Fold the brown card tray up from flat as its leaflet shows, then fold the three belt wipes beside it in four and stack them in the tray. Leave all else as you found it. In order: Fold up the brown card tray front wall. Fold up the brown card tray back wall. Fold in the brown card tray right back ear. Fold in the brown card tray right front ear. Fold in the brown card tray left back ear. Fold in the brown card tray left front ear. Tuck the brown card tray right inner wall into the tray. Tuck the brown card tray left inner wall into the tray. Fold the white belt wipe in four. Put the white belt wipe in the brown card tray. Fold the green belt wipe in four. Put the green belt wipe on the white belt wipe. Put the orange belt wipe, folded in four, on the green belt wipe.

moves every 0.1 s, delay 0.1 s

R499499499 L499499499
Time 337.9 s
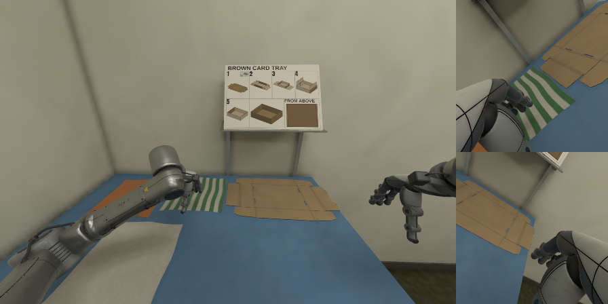C522 R602575331500600500522500598104t509490633i525612635m507613635r489613631e651556247 L466599381500600500478500402104t509510633i525388635m507387635r489387631e392593320 E512522

E497511
E491536
E482567
E476591
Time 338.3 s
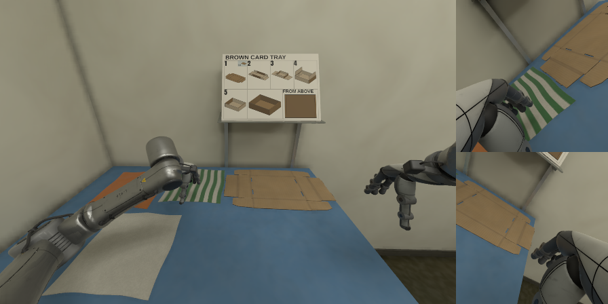C529 R599572335500600500519500598104t509490633i525612635m507613635r489613631e651553253 L462597380500600500481500402104t509510633i525388635m507387635r489387631e389591318 E511529

E475594
E480575
hold
hold
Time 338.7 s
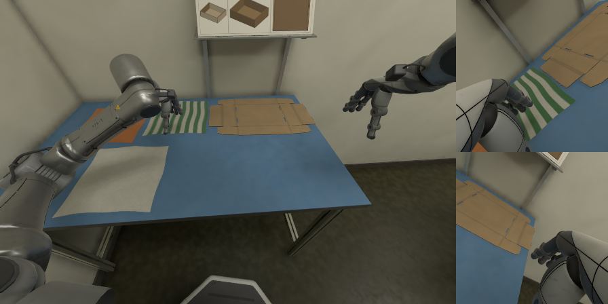C548 R588565348500600500510500600104t509490633i525612635m507613635r489613631e648546270 L448589380500600500490500400104t509510633i525388635m507387635r489387631e382583311 E505549

hold
R500499499
hold
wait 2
B501497501
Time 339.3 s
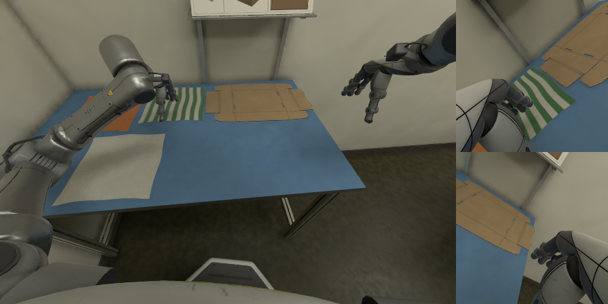C550 R588564349500600500509500600104t509490633i525612635m507613635r489613631e648545272 L447589380500600500491500400104t509510633i525388635m507387635r489387631e381583311 E505550

B503488505
B507475511
B511462516
L505499500 B513452520
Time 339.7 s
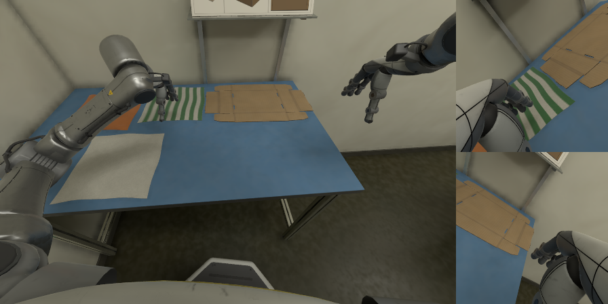C549 R588564349500600500509500600104t509490633i525612635m507613635r489613631e651545273 L447589380500600500491500400104t509510633i525388635m507387635r489387631e385583311 E505550

B515445523
B517442524
B517443524
B515448522
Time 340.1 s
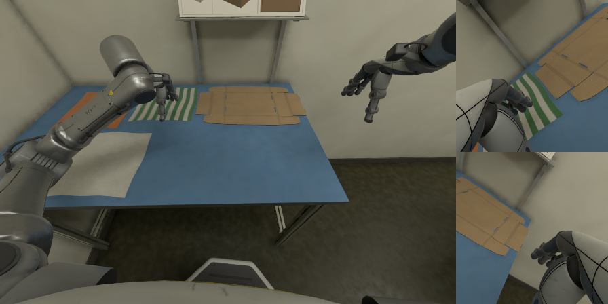C550 R588564349500600500509500600104t509490633i525612635m507613635r489613631e650545274 L447589380500600500491500400104t509510633i525388635m507387635r489387631e383583311 E505550

B512456518
B508468513
B505481508
hold
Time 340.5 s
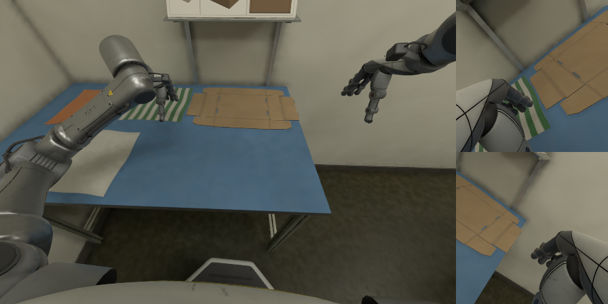C550 R587565349499600500509500600104t509490633i525612635m507613635r489613631e646545272 L446589380499600500491500400104t509510633i525388635m507387635r489387631e380583310 E505550

hold
hold
hold
hold
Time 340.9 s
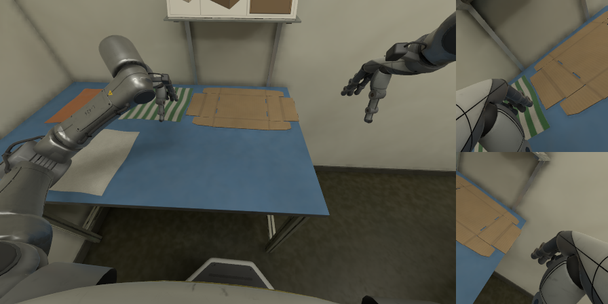C550 R588564349500600500509500600104t509490633i525612635m507613635r489613631e648545272 L447589380500600500491500400104t509510633i525388635m507387635r489387631e382583311 E505550

hold
hold
hold
Rm500499500
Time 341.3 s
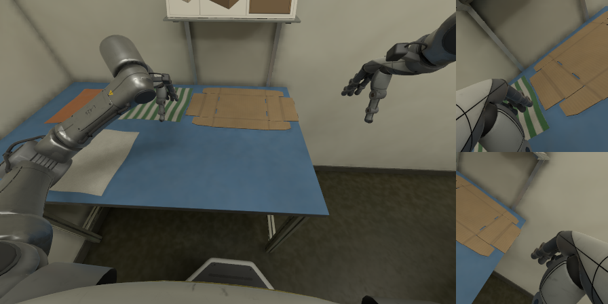C550 R588564349500600500509500600104t509490633i525612635m507613635r489613631e648545272 L447589380500600500491500400104t509510633i525388635m507387635r489387631e381583311 E505550

Ri498500500m499487501r500493501
Ri495500500m498454486r499465497
Ri493500499m499443464r500436470
Ri494500499m501455452r500442450
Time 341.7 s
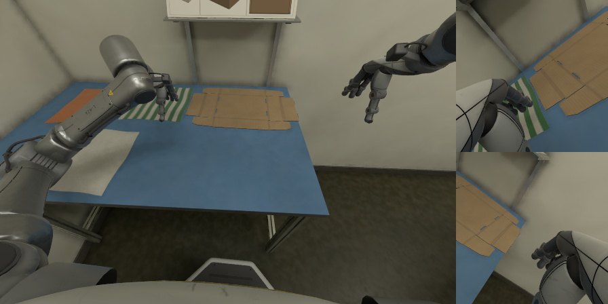C550 R588564349500600500509500600089t509490633i521612635m505578628r487587631e648545272 L447589380500600500491500400104t509510633i525388635m507387635r489387631e381583311 E505550

Rm501481465r503472448
hold
Rm501498493
Rm501500495r500500497
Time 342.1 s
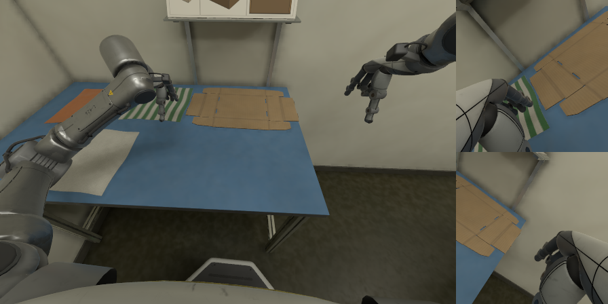C550 R588564349500600500509500600073t509490633i517612634m506547585r489543574e648545272 L447589380500600500491500400104t509510633i525388635m507387635r489387631e381583311 E505550

hold
hold
hold
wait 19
R494503498t501504501i500492502 L505500504500503500500t500498501i500502501m500502500r500502500
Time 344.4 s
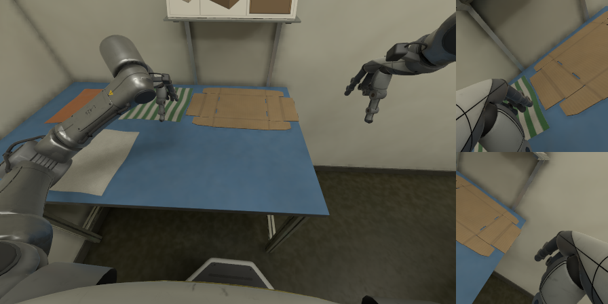C550 R588564349500600500509500600073t509490633i517612634m507547580r489543572e648545272 L447589380500600500491500400104t509510633i525388635m507387635r489387631e381583311 E505550

R487506497501499500500t501507501i500489502 L511501509500506500500t501495501i500506501m500506500r500506500
R481510497501498500500t502510500i500487501 L517503515500509500500t501492500i500508500m500509500r500509500
R477513496501498500500t502510500i500489499 L521503518501512500500t502490500i500508499m500510500r500510500
R475514495501498500500t502510500i500490496 L523503520501513500500t502490500m500510500r500510500
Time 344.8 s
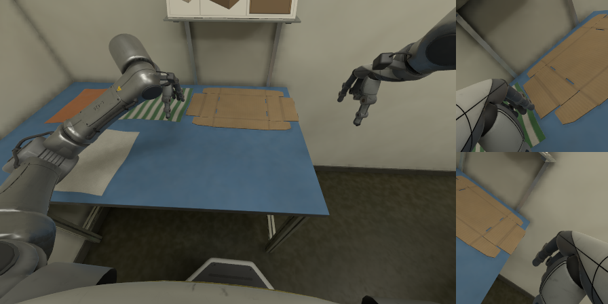C550 R580569348500600501507499600054t510501634i517597635m507547580r489543572e646548275 L454591386499600499478499402087t510501634i525398636m506397635r489396631e386583315 E505550

R474514495501498500500t502510497i500491493 L523503520501513499500t502490500i500505499m500510500r500510500
R474513495501498500500t502510493i499491490 L523503520500513499500t502490500i500507500m500511500r500510500
R474513495501498500500t503510490i500491492 L523504519500513499500t502490500i500510500m500511500r500510500
R474514495501498500500t502509491i500490495 L524503520501513499500t502489500i500511500m500511500r500511500
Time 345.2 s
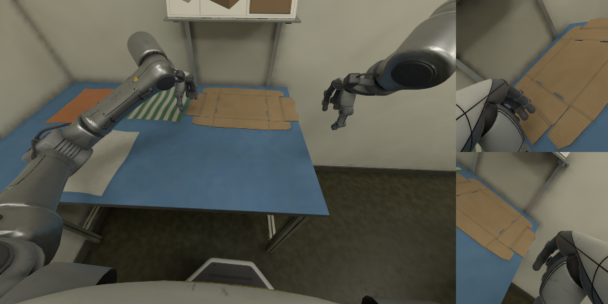C550 R569575346500600502504498600034t513515627i516583625m507547580r489543572e642551282 L464592395500600499459499409063t512488634i525407635m506411635r489409631e394581321 E505550

R475514495501497500500t502509495i501491499 L523503520501513499500t502490500i500511500m500510500r500511500
R475514496502497500500t501508498i500496500 L523503520501512499500t501492500i500510500m500505500r500505500
R474514495t501506500i500497500 L523503519502512500500t500498500i500505500m500504500r500504500
R474514495501498501500t501504500e484516518 L523503519501513500500t500498500i500504500
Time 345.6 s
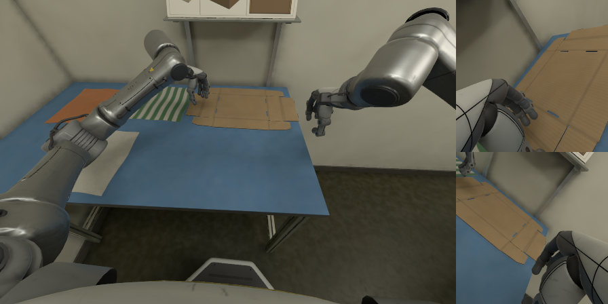C550 R558582345500600504501496600020t515525622i517575624m507547580r489543572e637556290 L474594404499600499443499418043t514478634i525419635m506420635r489419631e402579327 E505550

R474514495501498501500t499496502i501495499r500500499e485517517 L523503520501513499500t500495499i500503499m500503499
R475514495501498500500t500506498i502488496m500500497r500500497e485514517 L524505519501512499500t500501500i500501500m500501500
R475514495501498500500t500501499i500499500m499500500r500501500e482513517 L524508518501512499500t500498500i500501500m500501500
R474513495501497500500t500503499i499504501m500500501r500500501 L524511517501511500500t500491499i500505500m500502500
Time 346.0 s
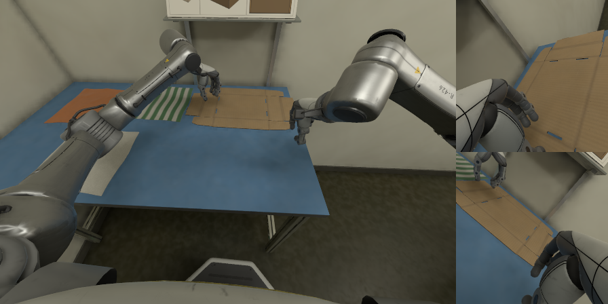C550 R547588343500600506498494600013t516528622i519567621m507547579r489543570e630562297 L485597413500600499428499430039t514477634i525421635m506422635r489421631e413575332 E505550

R474513495501497500500i499507502 L524514516501509500500t500499500i500500501m500499500
R474514495502498500500 L525516516501509499500t499503500i500498500
R475514496502498500500 L524516515501509499500t499506501
R475514495501498500500 L524515515501509500500i500499500
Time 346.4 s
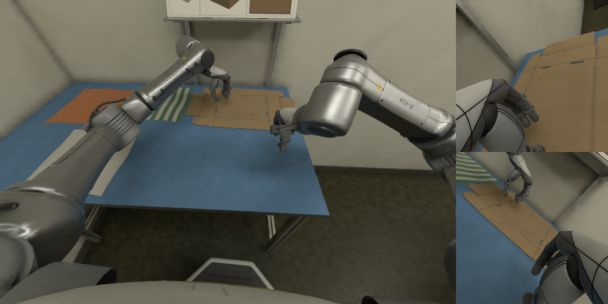C550 R536595342500600508494492600017t516528622i518574623m507547580r489543572e622567304 L495604420500600499419500441039t514476634i525421635m506421635r489421631e427573336 E505550

R476513495501498500500 L523515514501509500500
R480510496501498500500 L519512511501507500500
R486507497e491502507 L513508507501505500500
R492503498 L506503503
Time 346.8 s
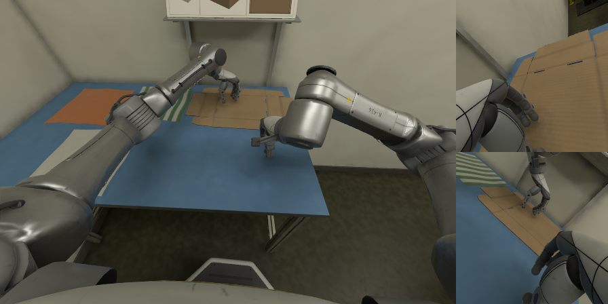C550 R528599341500600509492491599017t516528622i518574623m507547580r489543572e615570308 L503610425500600499413499450040t514477634i525421636m506421635r489421631e440569338 E505550

R497500498
hold
hold
hold
hold
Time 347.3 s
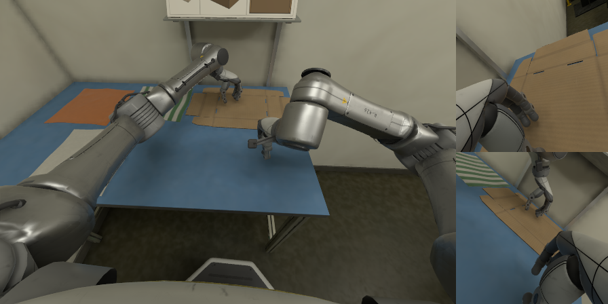C550 R528600341500600509492491599017t516528622i518574623m507547580r489543572e615569309 L504610426500600500413500450040t514477634i525421636m506421635r489421631e440569339 E505550

hold
L500498497
hold
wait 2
L499501499
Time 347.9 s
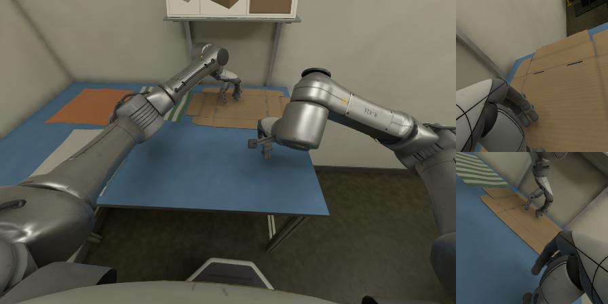C550 R528600341500600509492491599017t516528622i518574623m507547580r489543572e615569309 L504610425500600500413500450040t514477634i525421636m506421635r489421631e440569339 E505550

L499504499
L499507498
L500509498
L500508498
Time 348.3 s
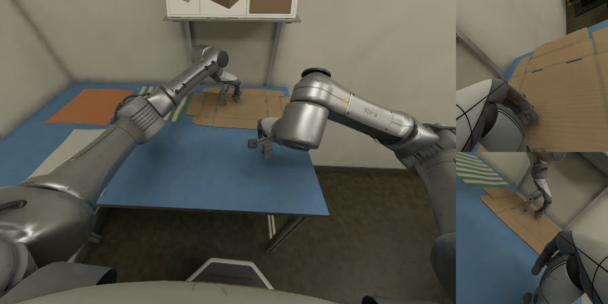C550 R528600341500600509492491599017t516528622i518574623m507547580r489543572e615569309 L504613425500600500413500450040t514477634i525421636m506421635r489421631e440571338 E505550

L499504498
L499501499
R499499499
hold
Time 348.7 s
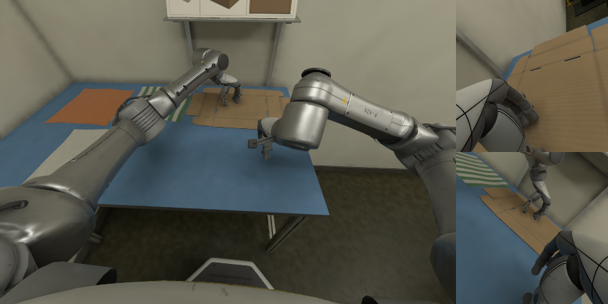C550 R527600341500600509492491599017t516528622i518574623m507547580r489543572e615569309 L504614426500600500413500450040t514477634i525421636m506421635r489421631e441571338 E505550

hold
R500499499 L498501493
L498501487
L497501480
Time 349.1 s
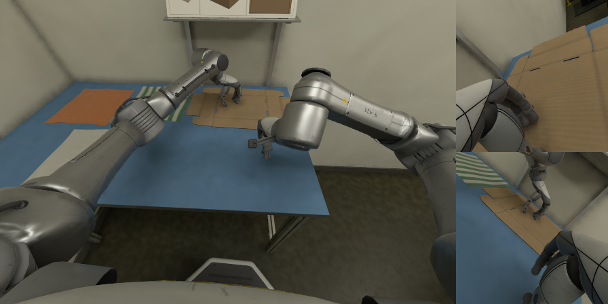C550 R528600340500600509492491599017t516528622i518574623m507547580r489543572e615569309 L504614423500600500413500450040t514477634i524421636m506421635r489421631e438573337 E505550

L497501475i501501500
R499499499 L496501473
L497501473
L497501474
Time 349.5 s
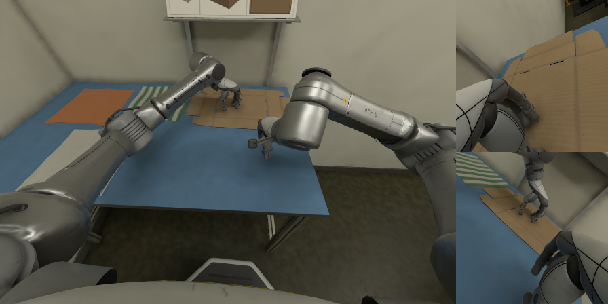C550 R528599340500600509492491599017t516528622i518574623m507547580r489543572e615569309 L503614413500600501413500450039t514477634i525421636m506421635r489421631e428581334 E505550

L497501474
L497501474
L497501474
L497501474i499501500
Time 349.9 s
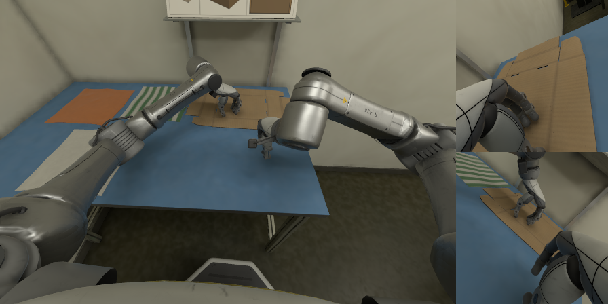C550 R528599341500600509492491599017t516528622i518574623m507547580r489543572e615569309 L502614403500600500413500450039t514477634i525421636m506421635r489421631e421586330 E505550

L497501474e485508492
L497501474e486507492
L498501473e487507492
L497501474t500501500i500500499e488509491
